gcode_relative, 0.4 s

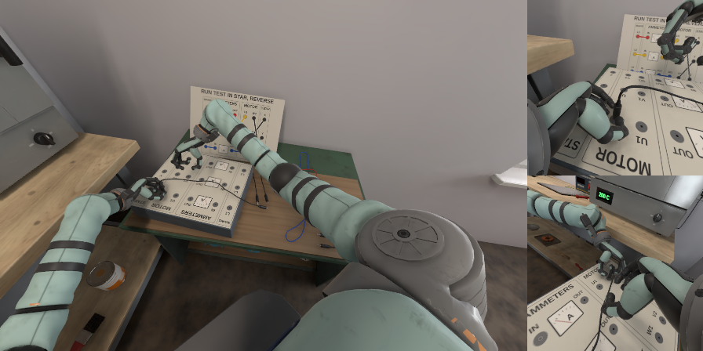R 580 -107 173, -40 25 -88, 53 85 0, 12, tips 14 22 90, 14 57 92, 5 37 63. L 610 -18 91, -17 -74 -66, -98 21 1, 10, tips 14 -24 90, 14 -56 92, 6 -37 61. Base. Head -36 41. Camera 144 -50 612, 50 -44 -75, -57 -81 9

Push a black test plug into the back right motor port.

T1 G91 G1 X0.0 Y0.4 Z0.0 A0.0 B0.0 C0.0 S12.0
T2 G91 G1 X0.2 Y-1.2 Z5.2 A0.0 B0.0 C0.0 S10.4
T2 M100 (index) -0.2 1.2 -0.1
